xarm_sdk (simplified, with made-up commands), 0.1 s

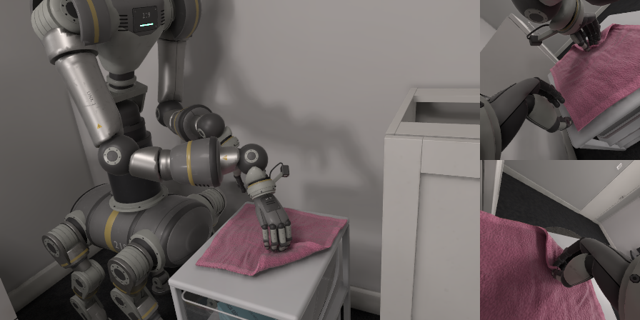R 640 -136 640, 0 0 -100, 79 -61 0, 1, tips 13 34 102, 18 47 104, 3 49 104, -10 44 102, -23 46 92. L 478 7 680, 5 0 -100, -100 -4 -5, 28, tips 12 -19 105, 18 -60 105, 3 -60 105, -10 -60 102, -23 -62 92. Camera 1005 -783 1152, -53 76 -37, 84 53 -12
right.set_servo_cartesian([640.1, -136.0, 640.1, -179.9, 0.0, 52.2])
right.set_gripper_position(15)
right.move_thumb(13.3, 33.9, 102.5)
right.move_index(17.7, 47.3, 104.5)
right.move_middle(3.1, 48.6, 104.5)
right.move_ring(-10.5, 44.2, 102.4)
right.move_little(-23.0, 46.3, 91.7)
left.set_servo_cartesian([478.3, 7.0, 680.2, -177.1, -0.2, -87.5])
left.set_gripper_position(293)
left.move_thumb(12.2, -19.2, 104.6)
left.move_index(17.6, -59.6, 105.2)
left.move_middle(3.5, -59.6, 105.1)
left.move_ring(-10.4, -60.1, 102.2)
left.move_little(-23.1, -61.9, 91.9)

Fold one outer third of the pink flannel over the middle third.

right.set_servo_cartesian([645.7, -139.8, 653.8, -179.9, 0.0, 52.2])
right.set_gripper_position(0)
right.move_thumb(13.4, 39.9, 100.4)
right.move_index(17.6, 43.6, 103.3)
right.move_middle(3.2, 46.5, 103.6)
right.move_ring(-10.5, 44.6, 102.4)
right.move_little(-22.9, 45.7, 91.7)
left.set_servo_cartesian([478.2, 7.2, 680.2, -177.1, -0.2, -87.5])
left.set_gripper_position(295)
left.move_thumb(12.3, -18.9, 104.6)
left.move_index(17.6, -59.7, 105.2)
left.move_middle(3.5, -59.5, 105.1)
left.move_ring(-10.4, -59.8, 102.2)
left.move_little(-23.1, -62.0, 92.1)
